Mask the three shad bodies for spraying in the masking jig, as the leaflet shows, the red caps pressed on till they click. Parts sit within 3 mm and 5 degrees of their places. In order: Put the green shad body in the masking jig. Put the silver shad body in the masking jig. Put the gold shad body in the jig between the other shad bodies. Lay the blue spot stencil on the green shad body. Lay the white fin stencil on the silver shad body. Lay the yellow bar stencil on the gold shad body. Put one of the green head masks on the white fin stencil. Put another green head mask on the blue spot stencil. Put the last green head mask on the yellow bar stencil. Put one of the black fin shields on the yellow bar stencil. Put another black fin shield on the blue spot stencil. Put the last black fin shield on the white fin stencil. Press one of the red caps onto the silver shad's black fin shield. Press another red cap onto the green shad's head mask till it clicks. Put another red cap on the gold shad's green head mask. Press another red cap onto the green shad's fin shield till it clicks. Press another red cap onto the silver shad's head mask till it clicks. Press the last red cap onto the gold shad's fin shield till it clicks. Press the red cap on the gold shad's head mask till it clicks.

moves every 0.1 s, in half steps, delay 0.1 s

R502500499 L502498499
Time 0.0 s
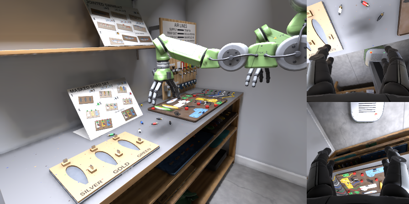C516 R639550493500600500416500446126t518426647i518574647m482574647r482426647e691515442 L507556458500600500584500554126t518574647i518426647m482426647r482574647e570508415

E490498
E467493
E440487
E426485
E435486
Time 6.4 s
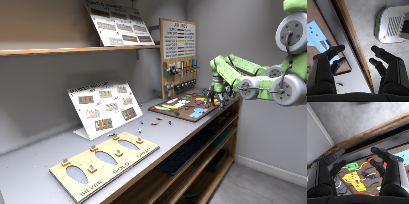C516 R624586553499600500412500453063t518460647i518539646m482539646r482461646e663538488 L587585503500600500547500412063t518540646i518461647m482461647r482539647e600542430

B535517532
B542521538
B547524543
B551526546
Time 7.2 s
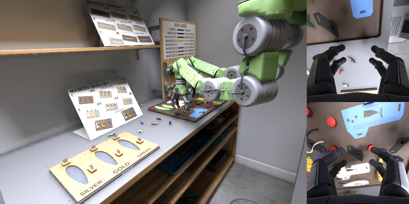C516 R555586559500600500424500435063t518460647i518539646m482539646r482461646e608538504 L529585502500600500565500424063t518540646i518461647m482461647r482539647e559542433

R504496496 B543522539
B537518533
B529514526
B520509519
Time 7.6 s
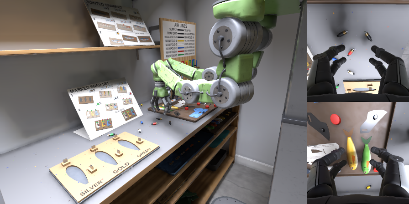C516 R519586555500600500432500426063t518460647i518539646m482539646r482461646e579538506 L500586495500600500574500432063t518540646i518461647m482461647r482539647e538542430

B510505510
hold
hold
hold
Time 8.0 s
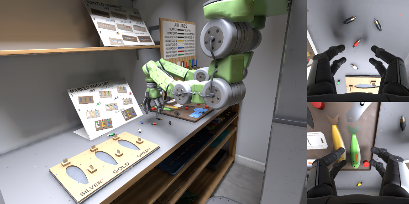C516 R509586553500600500435500424063t518460647i518539646m482539646r482461646e570538506 L492585493500600500576500435063t518540646i518461647m482461647r482539647e532542429

hold
hold
hold
hold
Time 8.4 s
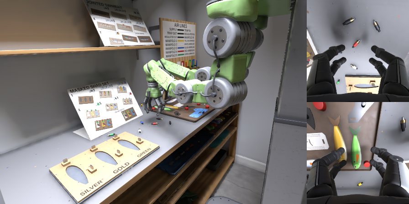C516 R510586553500600500435500424063t518460647i518539646m482539646r482461646e570538507 L492585493500600500576500435063t518540646i518461647m482461647r482539647e532542429

hold
hold
hold
R482514523 L496500522
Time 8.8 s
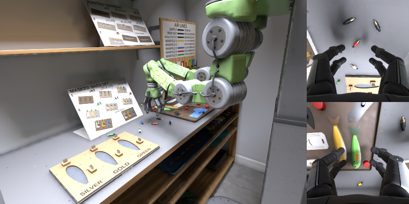C516 R510586553500600500435500424063t518460647i518539646m482539646r482461646e570538507 L492585493500600500576500435063t518540646i518461647m482461647r482539647e532542429

R463532545500502500500 L492500547500502500500
R463550548 L486500571
R475558535 L485500579500504500500
R490538517 L488496570
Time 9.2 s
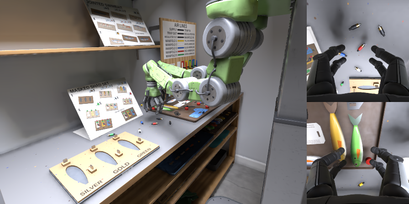C516 R504592560501600499434500425063t518460647i518539646m482539646r482461646e564537512 L491586501500600500575499434063t518540646i518461647m482461647r482539647e529539437

R498510504 L494494553
L497496527
L500496507
hold
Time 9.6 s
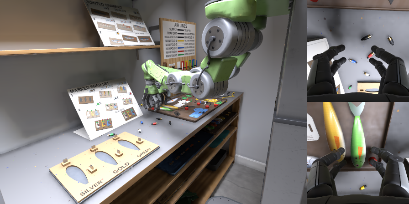C516 R503597563500600500434500425063t518460647i518539646m482539646r482461646e563538514 L489585513500600499575499433063t518540646i518461647m482461647r482539647e525534446

hold
hold
hold
L499500496
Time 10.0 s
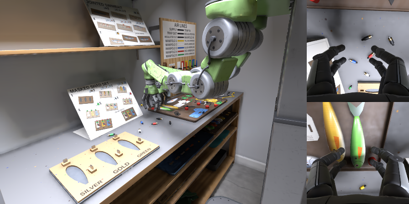C516 R502597562500600500434500425063t518460647i518539646m482539646r482461646e563538514 L489585514500600500575500433063t518540646i518461647m482461647r482539647e526534446

hold
hold
hold
R509496496510500490500
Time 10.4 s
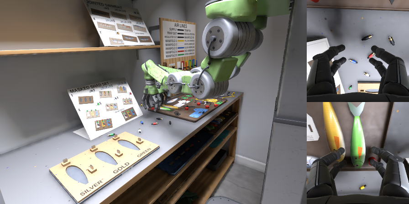C516 R503597562500600500434500425063t518460647i518539646m482539646r482461646e563538514 L488586513500600500575500433063t518540646i518461647m482461647r482539647e525534446

R517496493520500483500
R514506492517500486500 L500498497
R507518495
R503520498
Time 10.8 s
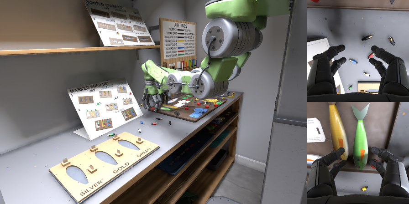C516 R505597562507599509435512425063t518461647i518539646m482539646r482461646e562539510 L488586513500600500575500433063t518540646i518461647m482461647r482539647e525534446

R502516499
R502508499
R503504498
R507504503
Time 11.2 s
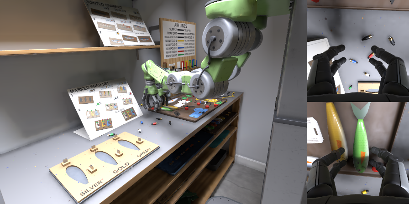C516 R505600562508599510435513425063t518461647i518539646m482539646r482461646e562540510 L488586513500600500575500433063t518540646i518461647m482461647r482539647e525534446

R510504507r500500501
R514502510r500499501
R514502510
R512504506r500496501
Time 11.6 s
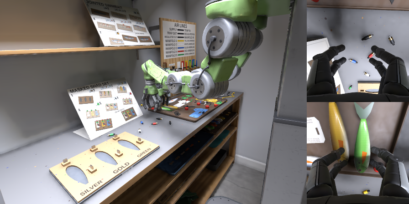C516 R506600564508599510435513425063t518461647i518539646m482539646r482463646e563540511 L488586513500600500575500433063t518540646i518461647m482461647r482539647e525534446

R506502501r500496501
R501488494r500495501
R497476492497500502500r500496501
R490476497490500510500r500499500
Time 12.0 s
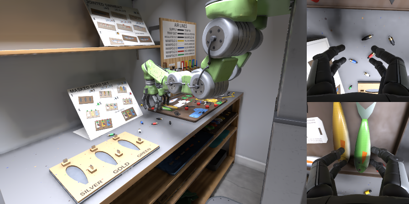C516 R507600564508599510435513425063t518461647i518539646m482539646r482460647e563540511 L488586513500600500575500433063t518540646i518461647m482461647r482539647e525534446

R487486502482500515500r500501500
R492494503485500513500
hold
hold
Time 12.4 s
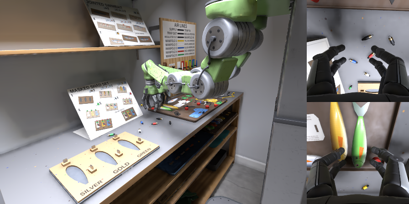C516 R504597565500600501434501425063t518461647i518539646m482539646r482459647e564538514 L488586513500600500575500433063t518540646i518461647m482461647r482539647e525534446

hold
hold
hold
R531490505504504495500 L521498512
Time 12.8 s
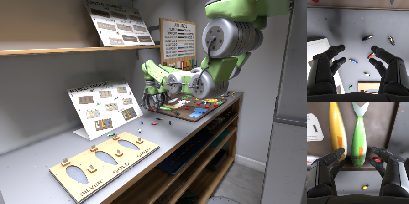C516 R505597564500600500434500425063t518461647i518539646m482539646r482460647e564538514 L488586513500600500575500433063t518540646i518461647m482461647r482539647e525534446

R559484515509508491500 L541498530
R574486519512510489500 L561496545
R573492517512508489500 L569496549
R554508511509506491500 L563496544501502502500
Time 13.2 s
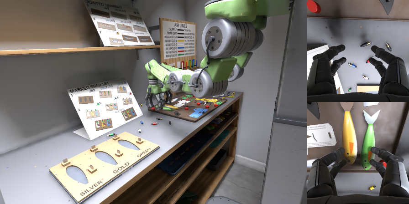C516 R514595567504600505431507428063t518461647i518539646m482539646r482460647e569540512 L495586519500600500575500433063t518540646i518461647m482461647r482539647e528533450

R531522505504504495500 L549498534
R510528500 L525500519
R502520499 L508500504502500499500
R500510497502500499500
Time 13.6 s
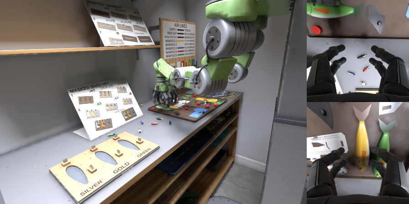C516 R522598569508599508429512430063t518461647i518539646m482539646r482460647e572544511 L505585527499600500574500433063t518540646i518461647m482461647r482539647e532530454

hold
R508498501
R513498508
R516498513
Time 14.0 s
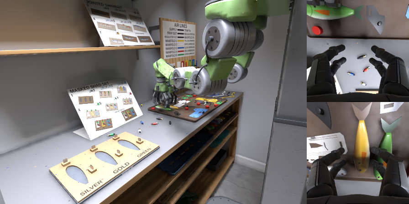C516 R522600570509599509429512430063t518461647i518539646m482539646r482460647e573544511 L505585527500600500574500433063t518540646i518461647m482461647r482539647e532530454

R514498512
R509498506 L500498497
R503496500
R498482494
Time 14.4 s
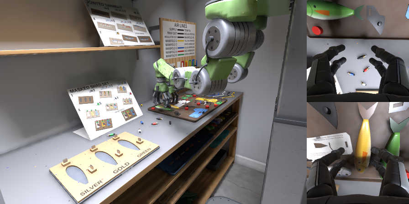C516 R525600572508599509429512430063t518461647i518539646m482539646r482460647e574544512 L505585527500600500574500433063t518540646i518461647m482461647r482539647e532530454

R488470489500500500500
R466470480495500503500
R444480473493498507500
R430494471491498509500
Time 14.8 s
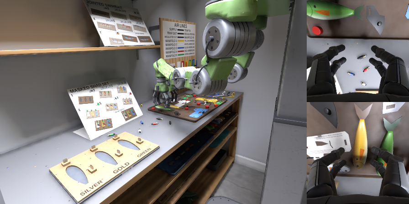C516 R521596571508599508429511430063t518461647i518539646m482539646r482460647e572542512 L506585527500600500574500433063t518540646i518461647m482461647r482539647e532530454

R429504472490498510500
R440508474491498509500
R456506480496500508500
R477502485496500505500
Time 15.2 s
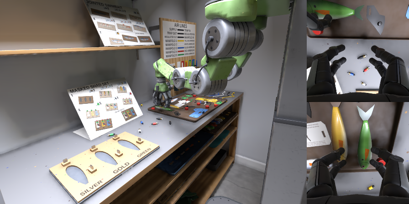C516 R507596565502600501430502429063t518461647i518539646m482539646r482460647e565539514 L505585527500600500574500433063t518540646i518461647m482461647r482539647e532530454

hold
R500498497
hold
hold
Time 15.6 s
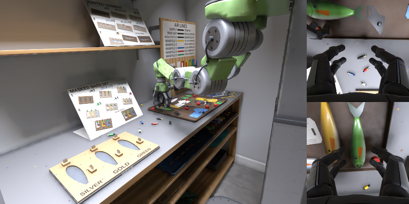C516 R504597564500600499430500429063t518461647i518539646m482539646r482460647e563538514 L506585527500600500574500433063t518540646i518461647m482461647r482539647e532530454

R500496497t500503500i500497500m500497500r500503500
R501496494i500495500m500495500r500504500
R501508494503498500500t500512498i500484498m500484498r500516497
R501524494t500501500i500499500m500499500r500501500
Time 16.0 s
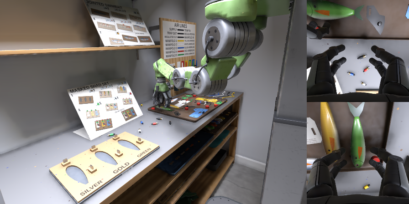C516 R504597564500600499430500429057t518463647i518536646m482536646r482462647e563538514 L505585527500600500574500433063t518540646i518461647m482461647r482539647e532530454

R500528497t500499500r500499500
R499520498
R502510499
R502502496500500500500i500501500
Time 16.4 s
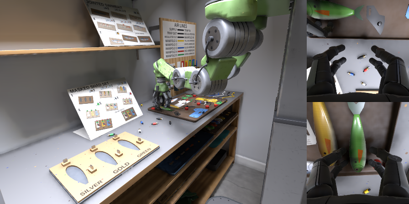C516 R504602564500600500431500428055t518464646i518536646m482535646r482464647e563540514 L505585527500600500574500433063t518540646i518461647m482461647r482539647e532530454

hold
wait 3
R500500497t500505500i500495500m500495500r500505500
hold
R500500497t500505500r500505500
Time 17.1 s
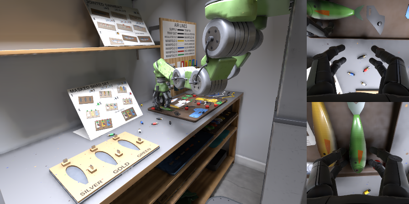C516 R504602563500600500431500428055t518465646i518536646m482536646r482465647e564541514 L505585527500600500574500433063t518540646i518461647m482461647r482539647e532530454

Rt500505500i500495500m500495500r500505500
Rt500505500i500495500m500495500r500505500
Rt500505500i500495500r500505500
Rt500502500i500495500m500495500r500505500
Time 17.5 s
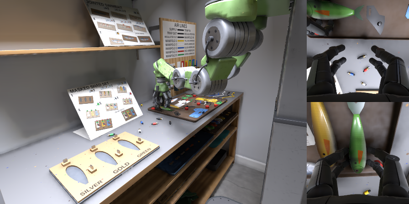C516 R504602564500600500431500428042t518471647i518529646m482530646r482471647e563541514 L505585527500600500574500433063t518540646i518461647m482461647r482539647e532530454

Rt500503499i500496499m500495499r500505499
Rt500507498i500489497m500489497r500511497
Rt500512497i500483495m500483495r500517495
Rt500512497r500517495
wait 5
R500496497
hold
hold
hold
R502486496 L482498474500494500500e491514487
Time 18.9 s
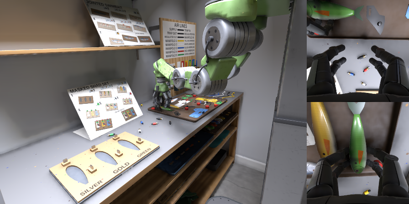C516 R504602564500600500431500428038t518473646i518527646m482528646r482473646e563541514 L505585527500600500574500433063t518540646i518461647m482461647r482539647e532530454

R502470496 L461498449500488500500
R500450497 L446500428500484500500
R500434497 L440498418500482500500
R500430497 L434498414500482500500
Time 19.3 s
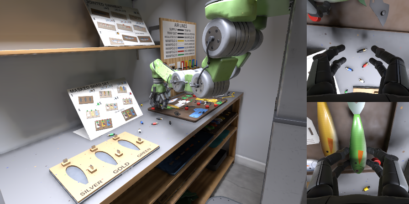C516 R504597564500600500431500428038t518473646i518527646m482528646r482473646e564539514 L499585519500600501579501438063t518540646i518461647m482461647r482539647e530534448

R500436497 L434498414499480498500
R500460497 L436500416499480498500
Re495480503 L434500417498480501500e478518459
L434500417498482501500
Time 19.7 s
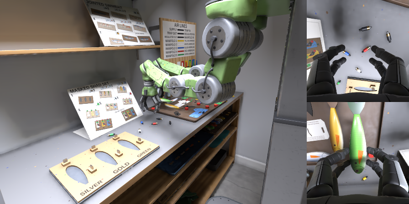C516 R504585563499600500431500428038t518473646i518527646m482528646r482473646e563534514 L485585501500600501586500450063t518540646i518461647m482461647r482539647e526537437

R502496499 L434500414498482501500
L434498414500480500500
L434496414500480500500
L436498416498480501500
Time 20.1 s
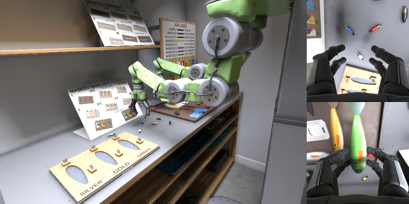C516 R504585563500600500431500428038t518473646i518527646m482528646r482473646e563533514 L471585484500600501593500462063t518540646i518461647m482461647r482539647e523540428

L438500416497482500500
L445498429498484501500
L458498444498486501500
L477498467
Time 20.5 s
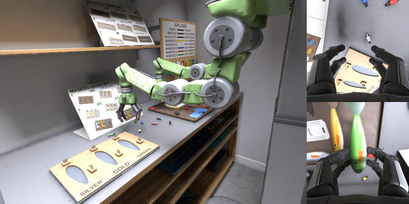C516 R504585563500600500431500428038t518473646i518527646m482528646r482473646e563533514 L458585468500600501597500475063t518540646i518461647m482461647r482539647e518539421

hold
L500498497
hold
hold
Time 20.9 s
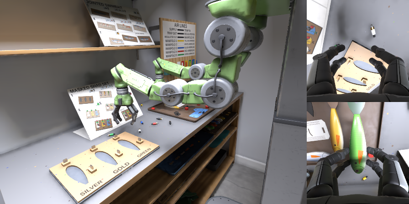C516 R504585563500600500431500428038t518473646i518527646m482528646r482473646e563533514 L455585464500600500598500478063t518540646i518461647m482461647r482539647e517539420

hold
L503498500
hold
hold
hold
